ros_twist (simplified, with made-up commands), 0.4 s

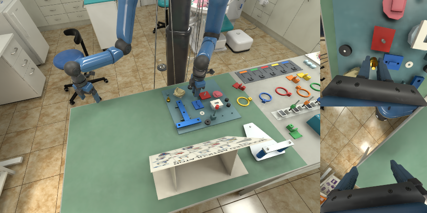R 492 -397 66, 0 0 -100, 0 100 0, 94. L 272 202 49, 0 0 -100, 85 52 0, 23. Base. Camera 957 211 761, -58 -21 -79, -29 96 -4

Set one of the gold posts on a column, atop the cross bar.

right_twist: {linear: {x: 0.000, y: 0.000, z: 0.000}, angular: {x: 0.00, y: 0.00, z: 0.00}}
right_gripper: {position: 0.094}
left_twist: {linear: {x: 0.012, y: 0.028, z: 0.012}, angular: {x: 0.00, y: 0.00, z: 0.15}}
left_gripper: {position: 0.019}
cmd_vel: {linear: {x: 0.000, y: 0.000}, angular: {z: 0.000}}
